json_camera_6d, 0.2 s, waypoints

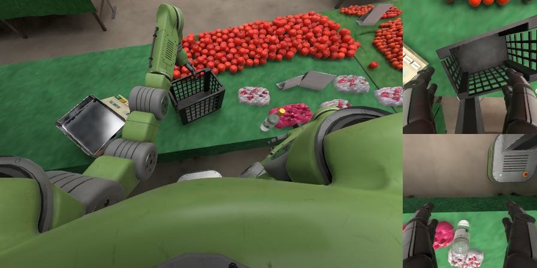R 417 49 671, 0 37 93, -99 14 -5, 126, tips 18 -74 147, 18 74 147, -18 74 147, -18 -74 147. L -108 -301 699, 0 37 93, 99 -14 6, 126, tips 18 74 147, 18 -74 147, -18 -74 147, -18 74 147. Camera 1532, 0 -37 -93
{"right": {"position": [0.417, 0.049, 0.671], "rotation": [0.150, 0.920, -0.363, -0.989, 0.139, -0.054], "gripper": 0.126, "thumb": [0.018, -0.074, 0.147], "index": [0.018, 0.074, 0.147], "middle": [-0.018, 0.074, 0.147], "ring": [-0.018, -0.074, 0.147]}, "left": {"position": [-0.108, -0.301, 0.699], "rotation": [-0.151, -0.919, 0.365, 0.989, -0.140, 0.057], "gripper": 0.126, "thumb": [0.018, 0.074, 0.147], "index": [0.018, -0.074, 0.147], "middle": [-0.018, -0.074, 0.147], "ring": [-0.018, 0.074, 0.147]}}

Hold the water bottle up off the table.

{"right": {"position": [0.416, 0.047, 0.671], "rotation": [0.132, 0.927, -0.350, -0.991, 0.127, -0.039], "gripper": 0.117, "thumb": [0.018, -0.064, 0.147], "index": [0.018, 0.064, 0.147], "middle": [-0.018, 0.064, 0.147], "ring": [-0.018, -0.064, 0.147]}, "left": {"position": [-0.108, -0.301, 0.699], "rotation": [-0.151, -0.920, 0.363, 0.989, -0.140, 0.056], "gripper": 0.126, "thumb": [0.018, 0.074, 0.147], "index": [0.018, -0.074, 0.147], "middle": [-0.018, -0.074, 0.147], "ring": [-0.018, 0.074, 0.147]}}
